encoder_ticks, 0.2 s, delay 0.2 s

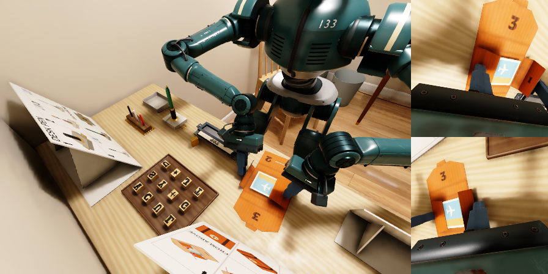R joints 83 23 -102 109 -131 63 96, 469 13 28, 45 27 -85, 8 -96 -26, 0. L joints 61 48 -69 108 -107 78 61, 460 160 26, 13 -25 -96, 9 -96 26, 0. Torso joints 335. Base. Camera 803 174 570, -52 -46 -72, -60 79 -8
2991,2315,889,3283,563,2761,3144,0,2739,2595,1268,3275,834,2938,2745,0,335,0,0,2048

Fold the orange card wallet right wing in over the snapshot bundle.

3000,2363,887,3333,527,2774,3150,0,2756,2615,1280,3246,892,2976,2690,0,335,0,0,2048
